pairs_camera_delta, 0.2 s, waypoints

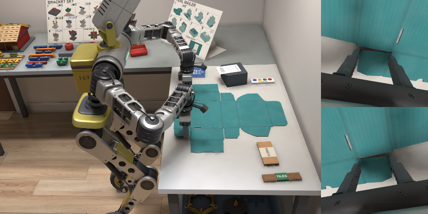R 114 100 1563, 9 78 62, -8 63 -77, 60. L 141 -73 1805, 7 85 52, -9 53 -85, 60. Base. Camera 1017, -8 -81 -58

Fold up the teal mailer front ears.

R: position x=+1 y=+9 z=+7 rotation rx=+2.1 ry=-0.1 rz=-0.1 | L: position x=+1 y=+10 z=+7 rotation rx=-1.8 ry=+0.1 rz=+0.0 | base forward=+0 left=+0 turn_left=+0.0
